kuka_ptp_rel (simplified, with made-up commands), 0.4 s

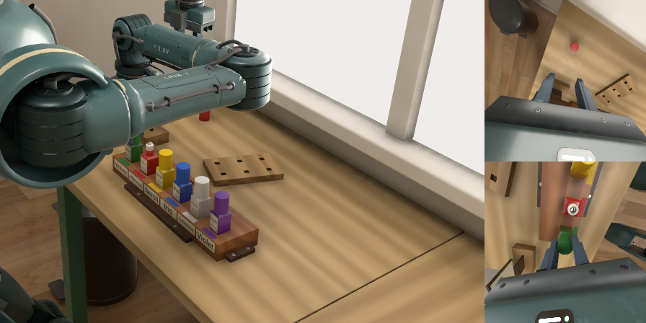R joints 90 2 -93 99 -91 86 162, 342 83 93, 0 1 -100, -90 -43 0, 26. L joints 106 34 -108 71 -75 86 -131, 566 228 167, 0 0 -100, 23 -97 0, 40. Torso joints 366. Base. Camera -242 -943 699, 57 66 -49, 79 -61 7

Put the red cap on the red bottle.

R: PTP_REL {A1 0.07, A2 0.03, A3 0.08, A4 0.05, A5 0.17, A6 0.19, A7 0.51}
R: GRIP(37.7)
L: PTP_REL {A1 0.02, A2 -0.04, A3 0.00, A4 0.01, A5 0.00, A6 0.02, A7 0.05}
